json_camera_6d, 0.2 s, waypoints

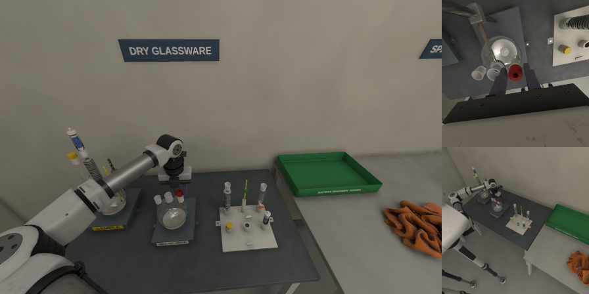R -163 182 656, 0 83 56, 100 -4 6, 35. Base. Camera 738, 0 -83 -56
{"arm": {"position": [-0.163, 0.182, 0.656], "rotation": [-0.074, -0.563, 0.823, 0.997, -0.041, 0.062], "gripper": 0.035}, "base": [0.000, 0.000, 0.000]}

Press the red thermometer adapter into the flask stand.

{"arm": {"position": [-0.163, 0.182, 0.656], "rotation": [-0.074, -0.552, 0.830, 0.997, -0.045, 0.059], "gripper": 0.033}, "base": [0.000, 0.001, 0.000]}
